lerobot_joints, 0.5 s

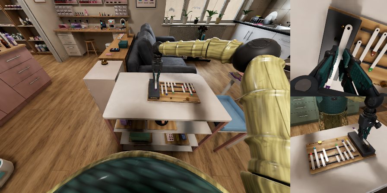R joints 110 8 66 73 -60 -82 -134, 815 109 111, -12 -3 -99, 19 -98 0, 13. Torso joints 465. Camera 129 21 577, 69 18 -70, 26 -97 0
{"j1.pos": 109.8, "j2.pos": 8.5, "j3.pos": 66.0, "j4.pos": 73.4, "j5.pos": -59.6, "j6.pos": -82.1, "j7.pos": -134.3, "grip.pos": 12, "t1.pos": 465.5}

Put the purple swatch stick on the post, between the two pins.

{"j1.pos": 109.6, "j2.pos": 7.8, "j3.pos": 65.9, "j4.pos": 73.4, "j5.pos": -59.4, "j6.pos": -81.6, "j7.pos": -133.8, "grip.pos": 6, "t1.pos": 465.5}
